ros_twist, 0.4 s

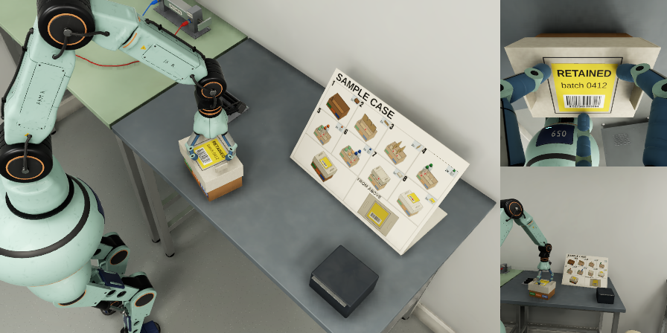R 388 -150 116, -5 0 -100, -59 -80 2, 86, tips 0 -51 147, 44 25 146, -44 25 147. Base. Camera -41 -926 1217, 35 48 -80, 80 -60 -1

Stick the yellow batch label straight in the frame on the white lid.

twist: {linear: {x: 0.001, y: 0.000, z: 0.010}, angular: {x: 0.00, y: 0.03, z: 0.00}}
gripper: {position: 0.086}
thumb: {thumb_x: 0.000, thumb_y: 0.000, thumb_z: 0.000}
index: {index_x: 0.000, index_y: 0.000, index_z: 0.000}
middle: {middle_x: 0.000, middle_y: 0.000, middle_z: 0.000}
cmd_vel: {linear: {x: 0.000, y: 0.000}, angular: {z: 0.000}}
